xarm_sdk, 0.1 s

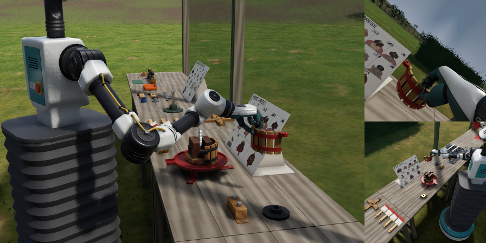R 505 -489 253, 44 -19 -88, 80 -35 48, 6, tips 15 36 124, 23 57 125, 6 57 125, -11 43 56, -22 42 51. Base. Camera -593 -1362 684, 63 73 -28, 76 -65 -1
arm.set_servo_cartesian([505.0, -488.8, 253.4, 151.4, -0.2, 66.5])
arm.set_gripper_position(56)
arm.move_thumb(15.0, 36.0, 124.2)
arm.move_index(23.3, 57.4, 124.9)
arm.move_middle(6.1, 57.2, 125.1)
arm.move_ring(-10.5, 43.1, 55.7)
arm.move_little(-22.2, 42.2, 50.9)
base.move(0.0, 0.0, 0.0)

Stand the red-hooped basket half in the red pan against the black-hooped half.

arm.set_servo_cartesian([461.3, -461.2, 274.7, 151.2, -0.4, 53.8])
arm.set_gripper_position(0)
arm.move_thumb(17.1, 53.6, 117.7)
arm.move_index(21.6, 48.9, 121.9)
arm.move_middle(5.6, 49.0, 121.3)
arm.move_ring(-10.3, 43.0, 55.7)
arm.move_little(-21.6, 41.7, 51.3)
